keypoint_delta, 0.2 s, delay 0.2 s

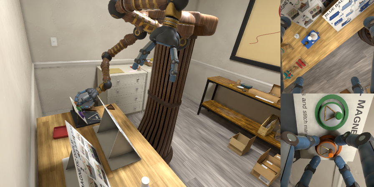R -446 681 1134, -74 50 -45, -66 -66 36, 55, tips 0 -37 179, 37 0 178, 0 37 179, -37 0 179. L 87 190 664, -18 98 -11, -55 -1 84, 195, tips 0 110 179, 110 0 179, 0 -110 179, -110 0 179. Base. Camera 772, 4 43 90, 100 -10 0

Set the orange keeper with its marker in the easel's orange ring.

R494494499498494495503507500t500500500i500500500m500499500r500500500 L500500500 B500500500
